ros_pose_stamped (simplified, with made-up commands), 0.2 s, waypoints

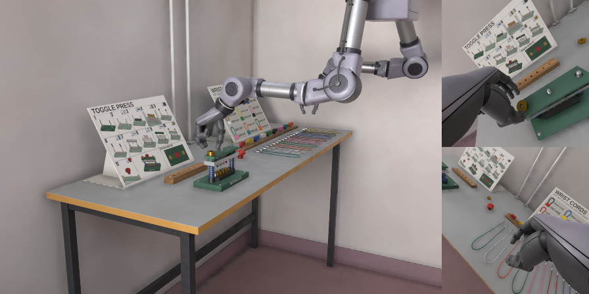R 352 -299 182, -4 13 -99, 96 26 0, 13, tips 15 27 125, 22 67 126, 5 43 74, -11 40 66, -27 38 59. L 466 346 148, 0 -1 -100, -100 -1 0, 35, tips 15 -22 125, 23 -72 125, 5 -72 125, -11 -40 66, -27 -38 59. Base. Camera -315 1648 496, 48 -85 -23, -87 -49 0
right_pose: {position: {x: 0.3521, y: -0.2988, z: 0.1823}, orientation: {x: -0.606, y: -0.793, z: -0.041, w: 0.055}}
right_gripper: {position: 0.0134}
right_thumb: {thumb_x: 0.0150, thumb_y: 0.0266, thumb_z: 0.1248}
right_index: {index_x: 0.0222, index_y: 0.0667, index_z: 0.1262}
right_middle: {middle_x: 0.0050, middle_y: 0.0434, middle_z: 0.0738}
right_ring: {ring_x: -0.0113, ring_y: 0.0402, ring_z: 0.0657}
right_little: {little_x: -0.0271, little_y: 0.0378, little_z: 0.0594}
left_pose: {position: {x: 0.4655, y: 0.3457, z: 0.1480}, orientation: {x: 0.712, y: -0.702, z: 0.003, w: 0.001}}
left_gripper: {position: 0.0352}
left_thumb: {thumb_x: 0.0149, thumb_y: -0.0216, thumb_z: 0.1245}
left_index: {index_x: 0.0227, index_y: -0.0718, index_z: 0.1251}
left_middle: {middle_x: 0.0050, middle_y: -0.0718, middle_z: 0.1249}
left_ring: {ring_x: -0.0113, ring_y: -0.0401, ring_z: 0.0658}
left_little: {little_x: -0.0271, little_y: -0.0379, little_z: 0.0592}
base: {forward: 0.0000, left: 0.0000, turn_left: 0.000}

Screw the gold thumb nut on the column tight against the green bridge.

right_pose: {position: {x: 0.3522, y: -0.2988, z: 0.1823}, orientation: {x: -0.606, y: -0.793, z: -0.042, w: 0.055}}
right_thumb: {thumb_x: 0.0149, thumb_y: 0.0267, thumb_z: 0.1248}
right_index: {index_x: 0.0225, index_y: 0.0667, index_z: 0.1262}
right_middle: {middle_x: 0.0050, middle_y: 0.0434, middle_z: 0.0739}
right_ring: {ring_x: -0.0115, ring_y: 0.0402, ring_z: 0.0658}
right_little: {little_x: -0.0273, little_y: 0.0377, little_z: 0.0589}
left_pose: {position: {x: 0.4658, y: 0.3454, z: 0.1473}, orientation: {x: 0.762, y: -0.648, z: 0.001, w: 0.000}}
left_gripper: {position: 0.0350}
left_thumb: {thumb_x: 0.0154, thumb_y: -0.0223, thumb_z: 0.1237}
left_index: {index_x: 0.0225, index_y: -0.0722, index_z: 0.1249}
left_middle: {middle_x: 0.0050, middle_y: -0.0723, middle_z: 0.1250}
left_ring: {ring_x: -0.0115, ring_y: -0.0401, ring_z: 0.0659}
left_little: {little_x: -0.0272, little_y: -0.0379, little_z: 0.0592}
base: {forward: -0.0001, left: -0.0001, turn_left: 0.000}
